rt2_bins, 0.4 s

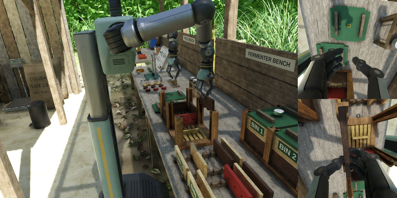R 492 -73 242, -6 -7 -100, -99 -10 7, 8, tips 0 -14 144, 23 11 146, 0 11 147, -23 11 146. L 405 433 219, 0 1 -100, 99 10 0, 24, tips 0 22 145, 23 -20 147, 0 -20 147, -23 -20 147. Base. Camera 153 -1165 690, 2 93 -38, 99 -6 -8

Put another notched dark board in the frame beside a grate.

0 128 125 111 135 130 128 255 128 128 128 128 128 128 128 128 128 128 128 128 128 128 128 128 128 128 207 128 128 128 128 128 128 128 128 128 128 128 128 128 128 128
